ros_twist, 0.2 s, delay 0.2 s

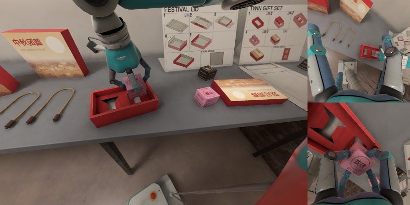R 416 -116 104, 14 -22 -96, -15 -97 20, 53, tips 0 -34 122, 32 0 123, 0 32 123, -32 0 123. L 400 198 378, 51 -31 -80, 63 -50 59, 126, tips 0 72 123, 96 0 108, 0 -73 123, -95 0 110. Base. Head -29 46. Camera 147 -39 293, 61 -33 -72, -48 -88 0

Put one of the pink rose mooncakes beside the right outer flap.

right_twist: {linear: {x: 0.029, y: -0.010, z: -0.070}, angular: {x: 0.09, y: 0.03, z: 0.00}}
right_gripper: {position: 0.038}
right_thumb: {thumb_x: 0.000, thumb_y: 0.000, thumb_z: 0.000}
right_index: {index_x: 0.000, index_y: 0.000, index_z: 0.000}
right_middle: {middle_x: 0.000, middle_y: 0.000, middle_z: 0.000}
right_ring: {ring_x: 0.000, ring_y: 0.000, ring_z: 0.000}
left_twist: {linear: {x: 0.000, y: 0.000, z: 0.000}, angular: {x: 0.00, y: 0.00, z: 0.00}}
left_gripper: {position: 0.126}
left_thumb: {thumb_x: 0.000, thumb_y: 0.000, thumb_z: 0.000}
left_index: {index_x: 0.000, index_y: 0.000, index_z: 0.000}
left_middle: {middle_x: 0.000, middle_y: 0.000, middle_z: 0.000}
left_ring: {ring_x: 0.000, ring_y: 0.000, ring_z: 0.000}
cmd_vel: {linear: {x: 0.000, y: 0.000}, angular: {z: 0.00}}
head: {pan: 0.00, tilt: 0.00}
